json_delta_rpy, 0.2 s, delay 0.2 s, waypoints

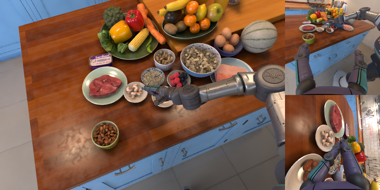R 451 -337 92, 87 -8 -48, 43 -37 83, 0, tips 0 11 96, 8 18 104, -8 17 104. L 308 108 244, 13 -95 -30, -99 -15 5, 83, tips 0 50 96, 8 -49 97, -8 -49 97. Camera 299 4 721, 23 -44 -87, -92 -39 -4

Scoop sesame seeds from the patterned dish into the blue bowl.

{"right": {"position": {"x": -0.7, "y": -0.5, "z": -30.2}, "rotation": {"roll": 4.0, "pitch": 9.5, "yaw": 2.4}, "thumb": {"thumb_x": 0.0, "thumb_y": 30.2, "thumb_z": -33.1}, "index": {"index_x": 0.0, "index_y": -39.5, "index_z": -15.9}, "middle": {"middle_x": 0.0, "middle_y": -37.7, "middle_z": -15.5}}}
